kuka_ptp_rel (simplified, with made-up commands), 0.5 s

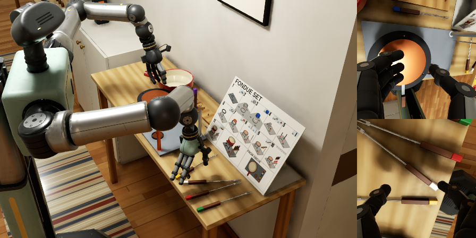R joints 102 11 -117 90 -73 3 -48, 558 -94 66, 12 -15 -98, -81 -59 -1, 80, tips 0 -54 146, 23 103 129, 0 44 147, -23 103 129. L joints 131 79 -123 116 -73 13 -121, 488 362 202, 25 -24 -94, 31 -90 31, 42, tips 0 31 145, 23 -29 147, 0 -29 147, -23 -30 147. Torso joints 723. Base. Camera 308 -1219 1135, 13 80 -59, 99 -17 -1

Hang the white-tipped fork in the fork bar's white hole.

R: PTP_REL {A1 -2.17, A2 4.39, A3 3.86, A4 5.93, A5 -0.67, A6 -8.59, A7 33.24}
R: GRIP(44.9)
R: SET_thumb({thumb_x 0.0, thumb_y 11.3, thumb_z 0.0})
R: SET_middle({middle_x 0.0, middle_y -17.4, middle_z 0.1})
L: PTP_REL {A1 -0.05, A2 0.00, A3 -0.03, A4 -0.02, A5 0.06, A6 -0.03, A7 -0.02}
L: GRIP(41.9)
